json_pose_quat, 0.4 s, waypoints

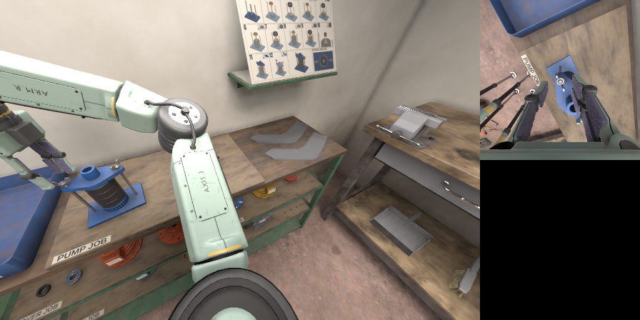R 544 424 196, 0 0 -100, 100 -1 0, 42. Base. Camera 239 -7 486, 74 -7 -67, -9 -100 0
{"arm": {"position": [0.544, 0.424, 0.196], "rotation": [0.001, 0.712, 0.703, 0.000], "gripper": 0.042}, "base": [0.000, 0.000, 0.000]}

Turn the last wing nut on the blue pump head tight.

{"arm": {"position": [0.546, 0.423, 0.197], "rotation": [0.000, 0.294, 0.956, 0.000]}}
